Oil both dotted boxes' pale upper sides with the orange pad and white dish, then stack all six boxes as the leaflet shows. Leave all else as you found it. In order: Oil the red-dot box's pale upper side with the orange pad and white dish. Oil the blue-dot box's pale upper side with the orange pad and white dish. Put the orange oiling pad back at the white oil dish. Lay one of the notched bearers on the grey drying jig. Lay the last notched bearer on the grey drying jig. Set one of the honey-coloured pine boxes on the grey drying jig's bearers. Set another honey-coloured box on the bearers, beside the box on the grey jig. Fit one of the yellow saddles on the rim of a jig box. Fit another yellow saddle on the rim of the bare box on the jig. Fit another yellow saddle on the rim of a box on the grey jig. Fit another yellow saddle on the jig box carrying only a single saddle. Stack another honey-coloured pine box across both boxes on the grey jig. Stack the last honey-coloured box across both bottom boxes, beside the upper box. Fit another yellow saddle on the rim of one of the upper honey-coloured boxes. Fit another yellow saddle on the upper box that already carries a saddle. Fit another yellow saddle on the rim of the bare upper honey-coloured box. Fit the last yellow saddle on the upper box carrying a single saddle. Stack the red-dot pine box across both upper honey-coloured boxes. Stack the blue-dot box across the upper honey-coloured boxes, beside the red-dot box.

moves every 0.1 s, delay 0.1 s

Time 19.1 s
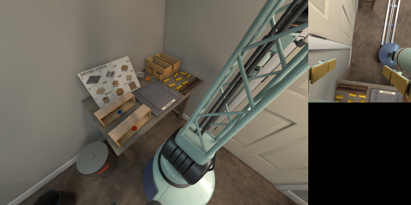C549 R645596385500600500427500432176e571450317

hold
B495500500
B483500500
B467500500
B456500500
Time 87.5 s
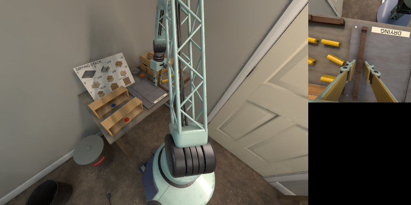C549 R507663454499600500427499432034e515482387

R502484500500501500504
R509479501500506500500
R518481503500511500500
R527486505499516500500
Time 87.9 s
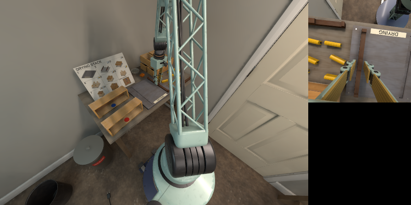C549 R510657454499600500423499436037e518477383

R531491505499519500500
R533495506500520500500
R532496506500520499500
R531498506500520499500
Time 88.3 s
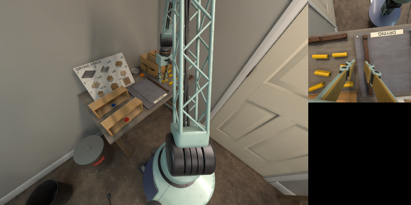C549 R523653456498600500409498459038e526477382

R530499505500519499500
R529499504500519499500
R529499505500519499500
R528500505500520499500
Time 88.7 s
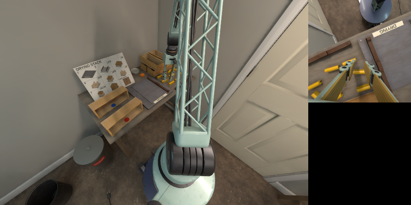C549 R535652458498600500401498486038e533477383

R529500505500520499500
R528500505500519499500
R529501505500519499500
R529501505500519498500
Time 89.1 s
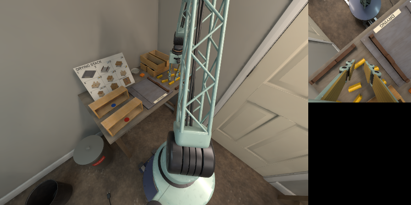C549 R546652460498600500401498511038e538478383

R530501505500520498500
R530500505500520499500
R531500505500519499500
R532501506500519499500
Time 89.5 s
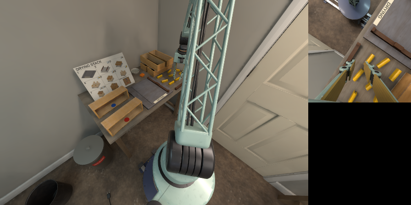C549 R560653462499600500410499543038e547481385

R532502506500519499500
R532503505500518499500
R528504505501515499500
R521505503501511498500
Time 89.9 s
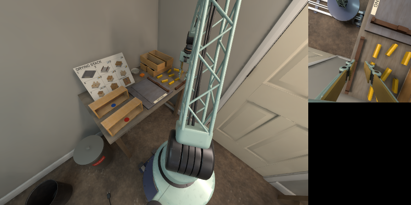C549 R571653464499600499422499563038e553483386

R513504502500507498500
R505502501500503499500
hold
R500500500
